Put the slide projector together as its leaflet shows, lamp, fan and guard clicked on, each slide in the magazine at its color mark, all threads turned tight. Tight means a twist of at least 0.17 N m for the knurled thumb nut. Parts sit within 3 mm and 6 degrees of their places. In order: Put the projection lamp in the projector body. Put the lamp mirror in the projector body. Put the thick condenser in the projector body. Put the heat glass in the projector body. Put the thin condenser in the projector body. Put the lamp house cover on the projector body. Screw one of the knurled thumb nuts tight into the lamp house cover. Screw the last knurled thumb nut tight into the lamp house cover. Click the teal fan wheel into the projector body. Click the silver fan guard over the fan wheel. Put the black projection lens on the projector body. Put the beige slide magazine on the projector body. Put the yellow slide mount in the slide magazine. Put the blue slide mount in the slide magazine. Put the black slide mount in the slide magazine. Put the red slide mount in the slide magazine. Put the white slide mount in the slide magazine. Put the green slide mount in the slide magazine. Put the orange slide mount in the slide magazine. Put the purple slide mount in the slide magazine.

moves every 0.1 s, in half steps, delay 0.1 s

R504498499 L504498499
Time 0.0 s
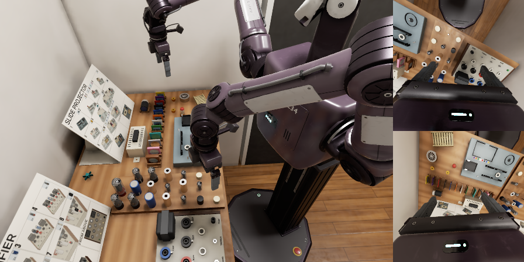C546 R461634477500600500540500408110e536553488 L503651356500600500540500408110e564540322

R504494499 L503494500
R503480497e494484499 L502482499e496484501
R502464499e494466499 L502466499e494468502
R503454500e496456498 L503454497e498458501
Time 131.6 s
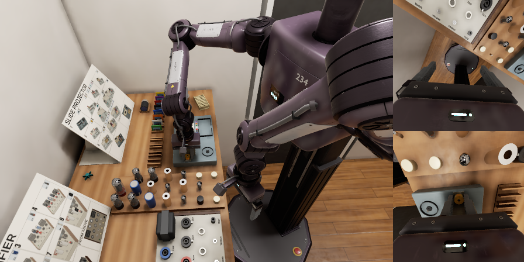C546 R483700409500600500400500496024e487596474 L530666340501600500453500588110e549533305

R499500473
R505498478
R511496491
R512498511
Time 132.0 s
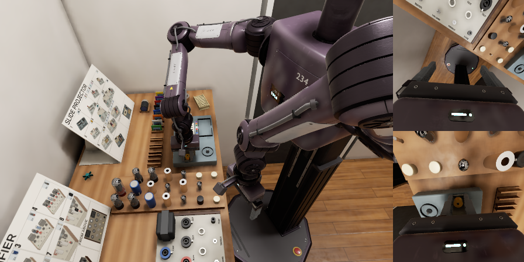C546 R484700405501600500400501496024e485597471 L529667340501600500453500588110e549533305

R504500525
R499500521
R493498508
R493498485
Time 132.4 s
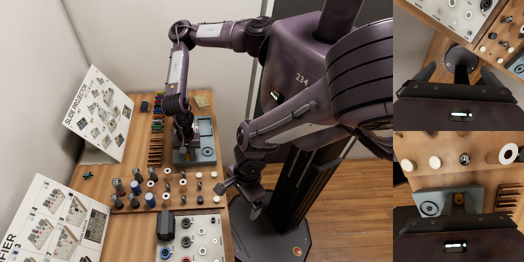C546 R484700409500600500400500496024e487597474 L530666340501600500453500588110e549533305

R500498472
R507498477
R511498491
R511498514
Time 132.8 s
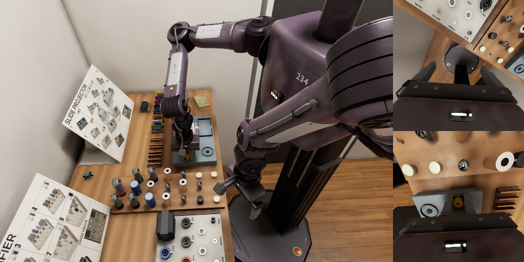C546 R484700405500600500400500496024e485598471 L529667340501600500453500588110e549533305

R506498526
R505500522
hold
hold
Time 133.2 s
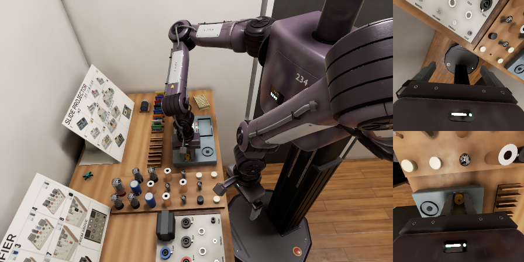C546 R484700408500600499400500496025e487597474 L530666340501600500453500588110e549532305

hold
R504498492502500499504e491498486
R501498486500498500500e488494479
R501498486500488500500e491498482
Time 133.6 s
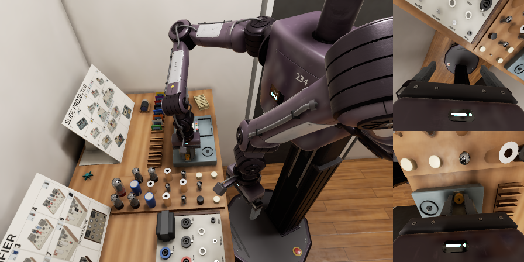C546 R484701407500600500400500495024e486596473 L530666340501600500453500588110e549532305

R501498494500480500500
R502498499500476500500
R503498500500476500500
R503498500500486500500
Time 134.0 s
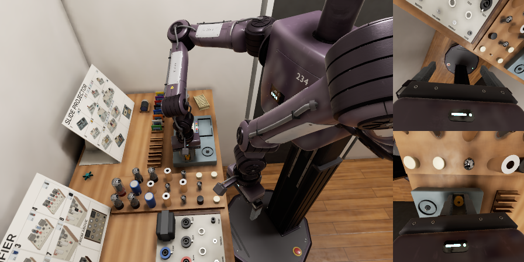C546 R484700407500600500402500481029e485596472 L530666340501600500453500588110e549532306

hold
hold
R503500497500500500481
hold
hold
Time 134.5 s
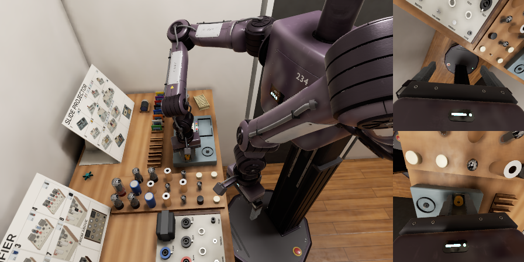C546 R484701407501600500403500477029e485596472 L530666340501600500453500588110e549532306

hold
hold
hold
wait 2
R502498499501510502500
